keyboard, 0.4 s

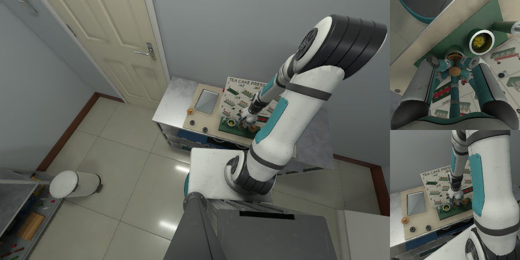R 336 793 407, 0 100 0, 29 0 96, 20, tips 0 -19 146, 17 -5 146, 10 14 147, -11 14 147, -18 -6 146. Base. Camera 920, 0 91 40, 100 0 0

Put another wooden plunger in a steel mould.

> f20 x15
